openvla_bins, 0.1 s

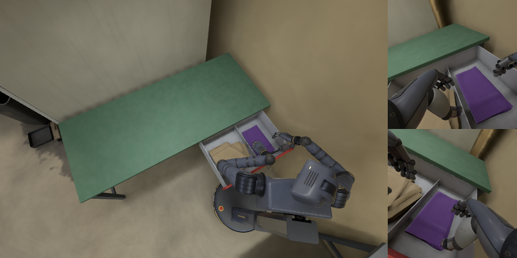R 672 104 1429, -23 49 84, -48 -81 34, 72, tips 15 4 124, 21 90 125, 4 90 125, -12 91 122, -27 92 108. L 516 145 1370, 30 20 93, 47 82 -33, 53, tips 15 -13 124, 21 -80 125, 4 -81 125, -13 -81 121, -28 -83 109. Base. Camera 2183, 1 -38 -92

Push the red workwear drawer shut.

130 132 121 132 128 128 190 128 128 128 128 128 128 128 128 128 128 128 128 128 128 128 124 125 124 129 128 131 141 128 128 128 128 127 128 128 128 128 128 127 128 128 128 128 128 128 128
